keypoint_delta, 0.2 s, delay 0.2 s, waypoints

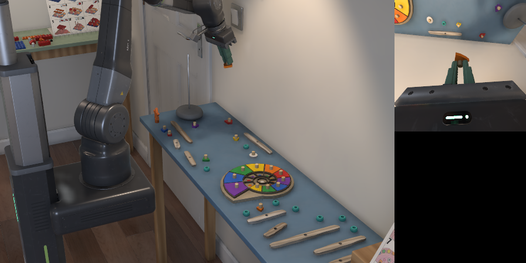R 94 660 1918, 29 93 22, -59 0 81, 11. Base. Camera 981, -1 44 90, 100 2 0

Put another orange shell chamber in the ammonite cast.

R527530373483500526489500502 B500499500
